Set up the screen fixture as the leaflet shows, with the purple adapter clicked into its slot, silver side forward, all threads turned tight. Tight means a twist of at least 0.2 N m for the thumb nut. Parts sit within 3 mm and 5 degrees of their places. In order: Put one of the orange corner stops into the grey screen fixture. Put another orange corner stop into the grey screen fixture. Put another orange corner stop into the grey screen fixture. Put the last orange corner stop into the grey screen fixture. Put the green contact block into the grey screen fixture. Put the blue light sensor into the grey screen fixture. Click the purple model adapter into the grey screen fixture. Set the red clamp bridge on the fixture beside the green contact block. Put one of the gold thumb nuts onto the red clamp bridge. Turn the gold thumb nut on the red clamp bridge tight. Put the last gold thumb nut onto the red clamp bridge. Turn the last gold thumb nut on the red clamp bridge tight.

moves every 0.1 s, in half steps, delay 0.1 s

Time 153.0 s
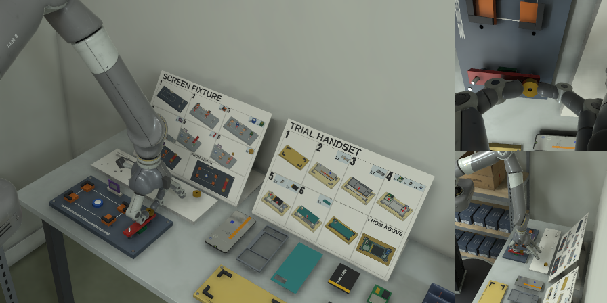C535 R467730494500600500565500576018t500477657i530610668m500518659r470610668e414578487

R502498498500594500500i500492505r500492505e459526523
R500500498500594500500i500492505r500492505
R500500498500592498500i500492504r500492504
R500498498500592498500
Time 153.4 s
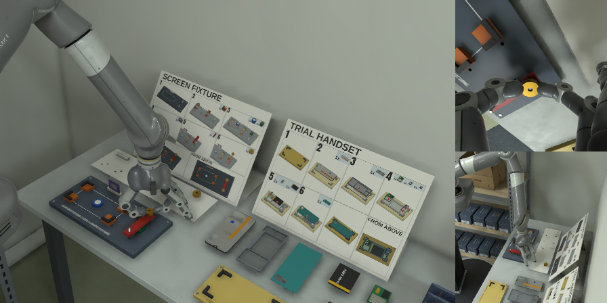C535 R467731494500600500599500514018t500477657i530600674m500518659r470600674e405584492

R500498498500594500500i500496502r500495502e467528514
R500498498502594500500i500497501r500497501
R498498498500594500500
R498498498500594500500e467530512
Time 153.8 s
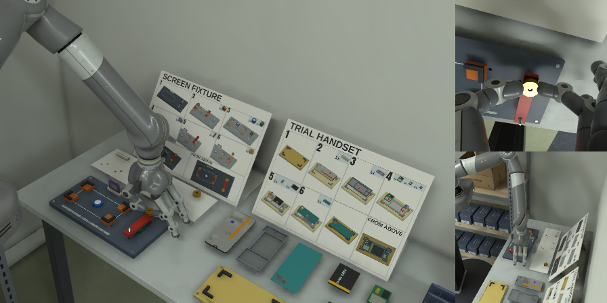C535 R467730494500600500583500444018t500477657i530595676m500518660r470595676e398590495

R498498498500594500500
R498500498500594500500
R498498498500590500500
R498498498500582498500
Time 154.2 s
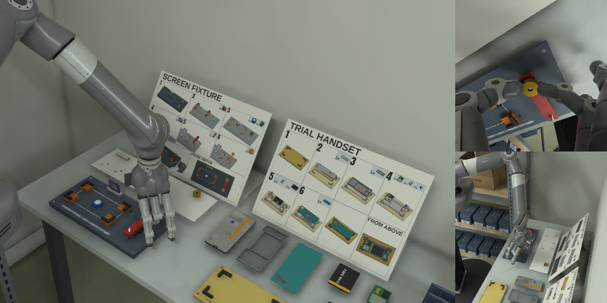C535 R467730493500600500526500403018t500477658i530595676m500518660r470595676e393597497

R498498500500554498500
R498498500
R498498500500502500500
hold
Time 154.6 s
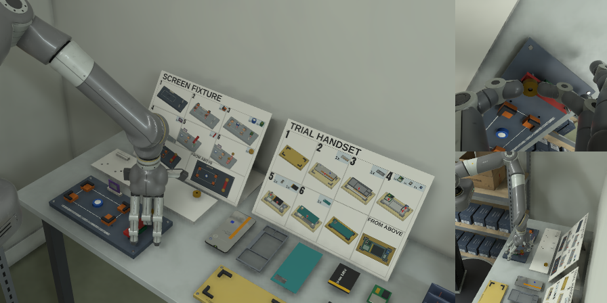C535 R467731493500600500502500400018t500477658i530595676m500518660r470595676e391598497

Rt500509495m500484492
R498498500500494500500t500504498m500493497
R498498500500486500500t500499500m500500501
R500498500500466500500t500498500m500501500e504494499
R500500500500440500500t500497500m500502499
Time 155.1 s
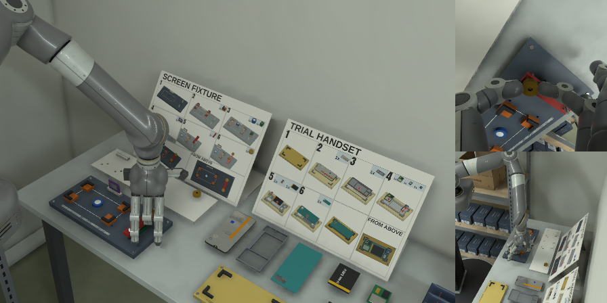C535 R467730493500600500509500400021t500476658i530595676m500520661r470595676e391598497

R500500500500418500500t500496500m500503499
R502500500500406500500m500503499
R502500500500400500500t500497500e528472491
R500500500500398500500t500499500i500509496m500502500r500508496
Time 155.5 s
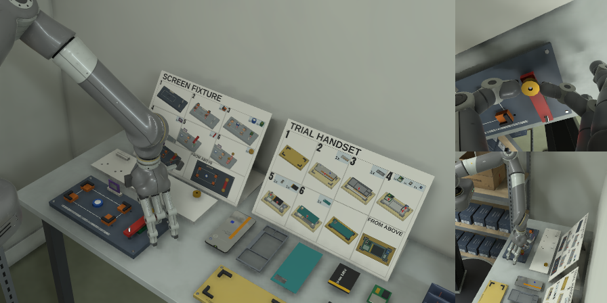C535 R467730493500600500567500426028t500472658i530595676m500523660r470595676e397592496

R500498500500396500500t500501500i500519490r500519490
R500498500500396500500i500520488r500520488
R500500500500394500500i500516489r500518488e534472484
R500500502498394500500i500512491r500512491
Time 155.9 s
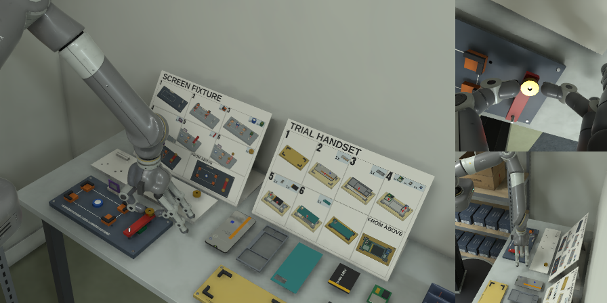C535 R467730494501600501600499497029t500472658i530613666m500524660r470614666e404585492

R500498502498392500500i500508493r500508494
R500498500500394502500i500505496
R500500500500394502500i500502498r500502498
R500500502500394500500i500504496e541476477
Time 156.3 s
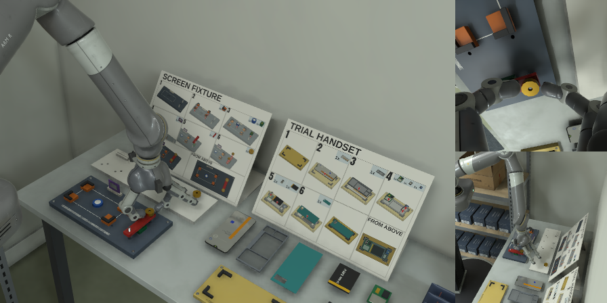C535 R467730494500600500570500571029t500473658i530622660m500524660r470623658e414578487

R500500502500394500500i500503497
R498500500500394500500i500504497r500503497
R500500498500402500500
R500498498500412500500i500502498e530486479
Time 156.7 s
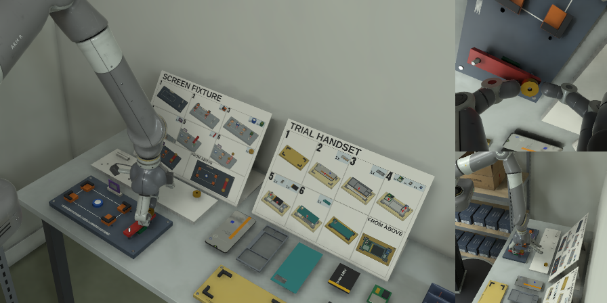C535 R467730494500600500496500600029t500473658i530624658m500524660r470622659e424573481

R498498500500440500500
R498500502500476500500
R500500500500496500500
hold
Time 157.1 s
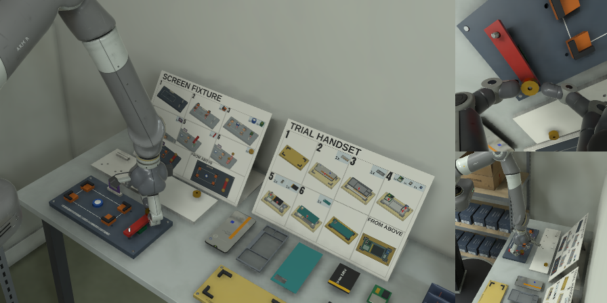C535 R467730494500600500460500592029t500473658i530625657m500524660r470622659e426572479

Rt500501500r500502498
Rt500505500m500495500
R500502500500504500500
R500502500500508500500t500499500m500495500r500503497
R500500500500512500500t500499500m500499500
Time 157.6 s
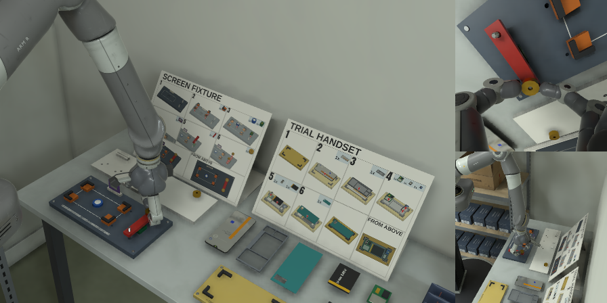C535 R467730494500600500462500593023t500475658i530625657m500521660r470621660e426572480

R500500500500526500500t500504498i500496503m500493497r500501499
R500500500500544500500t500510496i500493506m500486493r500498502
R500500500500564500500t500512494i500493506m500483490r500494505
R502500500500582500500i500492506m500484491r500493506
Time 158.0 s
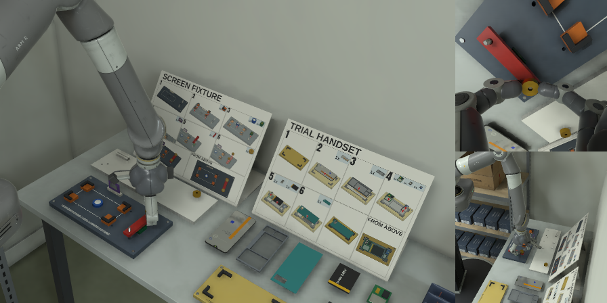C535 R467730494500600500488500599019t500476657i530620661m500519659r470619662e423574482

R500500500500592500500t500511495i500492506m500483491r500492506
R500498500500594500500i500492506r500494504e454524528
R502498500500594500500i500492505r500495503
R502500500500594500500t500511495i500492505r500495503
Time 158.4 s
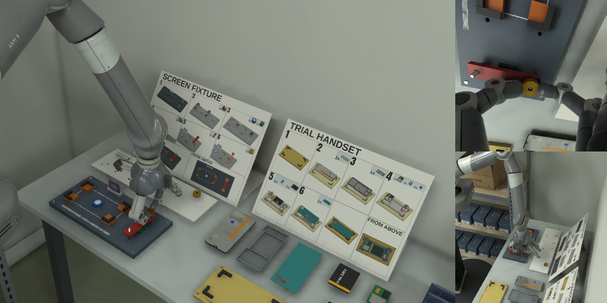C535 R467731494500600500547500588018t500477657i530612667m500519659r470611668e416577486

R500500498500594500500i500492505r500494504
R500500498500594500500i500492504r500494504e462526519
R500500498500594500500
R500500498500594498500i500496502r500499500
